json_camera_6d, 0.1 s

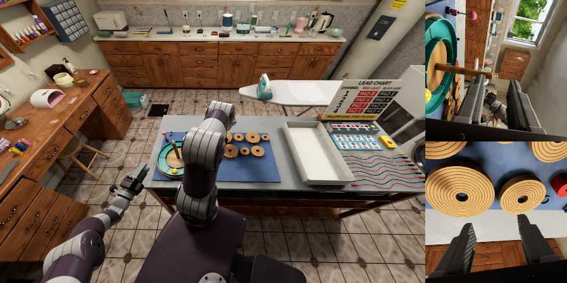R 35 -69 974, -22 19 96, -94 22 -26, 57. L -334 128 737, 30 -75 59, -1 -62 -78, 31. Base. Head -69 52. Camera 853, 0 -61 -79
{"right": {"position": [0.035, -0.069, 0.974], "rotation": [0.261, 0.957, -0.128, -0.941, 0.222, -0.255], "gripper": 0.057}, "left": {"position": [-0.334, 0.128, 0.737], "rotation": [-0.954, -0.229, 0.191, -0.009, -0.620, -0.785], "gripper": 0.031}, "base": [0.000, 0.000, 0.000], "head": [-1.207, 0.908]}

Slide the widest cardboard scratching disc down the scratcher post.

{"right": {"position": [0.080, -0.071, 1.014], "rotation": [0.313, 0.949, -0.024, -0.906, 0.291, -0.308], "gripper": 0.057}, "left": {"position": [-0.334, 0.128, 0.737], "rotation": [-0.954, -0.229, 0.192, -0.009, -0.620, -0.785], "gripper": 0.031}, "base": [0.000, 0.000, 0.000], "head": [-1.205, 0.908]}
